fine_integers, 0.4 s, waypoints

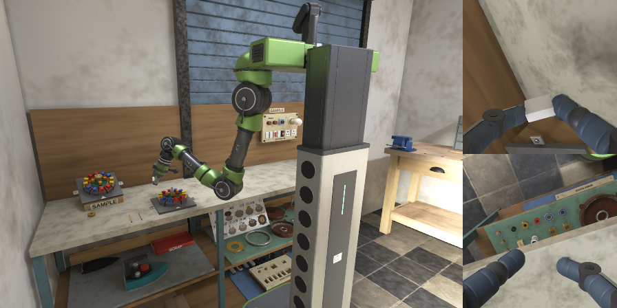R 267 -478 99, 0 0 -100, 24 97 0, 66, tips 0 -21 146, 12 104 128, -12 21 147. L 552 499 100, 72 15 -67, -67 41 -63, 61, tips 0 18 146, 12 -104 128, -12 -16 145. Base. Camera -701 752 519, 85 -48 -23, -49 -87 -1
26721,-47777,9869,3853,31152,67,6643,0,-2122,14564,1151,10368,12813,-1152,2095,14698,55213,49878,9975,-13349,19252,-4029,6137,0,1849,14619,1151,-10358,12810,-1152,-1639,14455,0,0,0

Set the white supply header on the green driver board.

26728,-47763,9877,3852,31152,79,6579,0,-2137,14581,1152,10403,12837,-1151,2087,14703,48941,46734,11861,-4698,25822,-1433,4689,0,1257,14439,1151,-10395,12859,-1152,-912,14196,-5,-5,-2
